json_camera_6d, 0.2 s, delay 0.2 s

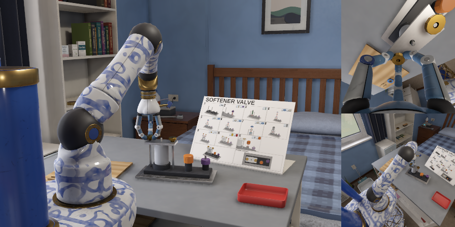R -82 87 1433, 2 98 19, -6 19 -98, 24, tips 0 -20 146, 18 10 146, -16 10 146. Base. Camera 510, -2 -98 -19
{"arm": {"position": [-0.082, 0.087, 1.433], "rotation": [0.998, -0.009, -0.061, -0.058, 0.193, -0.980], "gripper": 0.024, "thumb": [0.000, -0.020, 0.146], "index": [0.018, 0.010, 0.146], "middle": [-0.016, 0.010, 0.146]}, "base": [0.000, 0.000, 0.000]}

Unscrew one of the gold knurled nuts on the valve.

{"arm": {"position": [-0.081, 0.086, 1.433], "rotation": [0.949, 0.038, -0.314, -0.316, 0.188, -0.930], "gripper": 0.028, "thumb": [0.000, -0.022, 0.147], "index": [0.019, 0.011, 0.146], "middle": [-0.019, 0.012, 0.147]}, "base": [0.000, 0.000, 0.000]}
